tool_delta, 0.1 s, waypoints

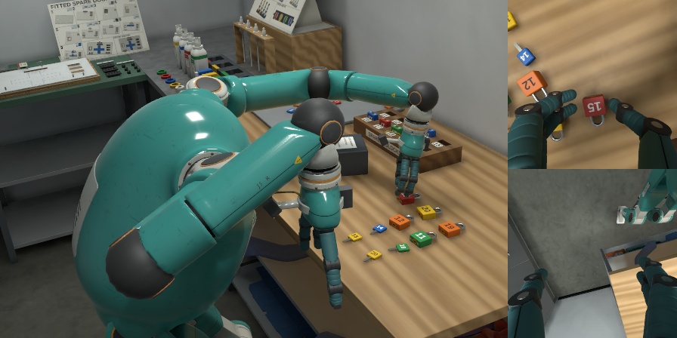R 60 565 781, 0 100 0, -15 0 99, 126, tips 0 -75 146, 12 74 147, -12 74 147. L 311 771 1394, -20 98 -5, 4 6 100, 45, tips 0 32 145, 12 -31 146, -12 -30 146. Base. Camera 818, -3 45 89, 100 8 0

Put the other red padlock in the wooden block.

R499500500 L498503517500500500499t500498500i500501500m500502500 B500500500
